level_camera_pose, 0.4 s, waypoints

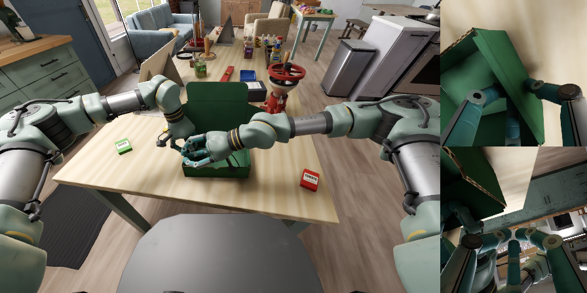R -101 386 319, -88 47 4, -38 -67 -64, 8, tips 0 -12 146, 10 6 146, -10 6 146. L -111 465 406, 21 97 -10, -98 21 -1, 11, tips 0 24 145, 5 -5 145, -6 -6 144. Base. Head 0 47. Camera 1296, 0 73 68, 100 0 0
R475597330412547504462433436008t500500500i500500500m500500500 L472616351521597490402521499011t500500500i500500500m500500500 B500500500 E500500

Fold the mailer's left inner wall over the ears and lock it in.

R462602330411545504463433435008 L472617351522597490402522499001t500492497i491508493m508507495 B500501500 E501500
